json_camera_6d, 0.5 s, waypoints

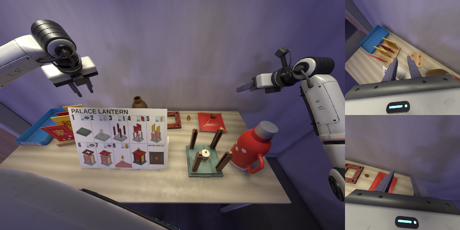R 371 -131 584, -9 0 100, 99 -9 9, 60. L -382 -102 502, -39 30 87, 72 -49 49, 34. Base. Camera 586, 0 -71 -71
{"right": {"position": [0.371, -0.131, 0.584], "rotation": [-0.090, -0.996, -0.009, 0.992, -0.090, 0.092], "gripper": 0.060}, "left": {"position": [-0.382, -0.102, 0.502], "rotation": [-0.573, -0.819, 0.023, 0.720, -0.490, 0.492], "gripper": 0.034}, "base": [0.000, 0.000, 0.000]}

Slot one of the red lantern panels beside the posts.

{"right": {"position": [0.371, -0.131, 0.584], "rotation": [-0.090, -0.996, -0.008, 0.992, -0.090, 0.092], "gripper": 0.060}, "left": {"position": [-0.517, -0.103, 0.536], "rotation": [-0.802, -0.526, -0.284, 0.210, -0.693, 0.689], "gripper": 0.034}, "base": [0.000, 0.000, 0.000]}
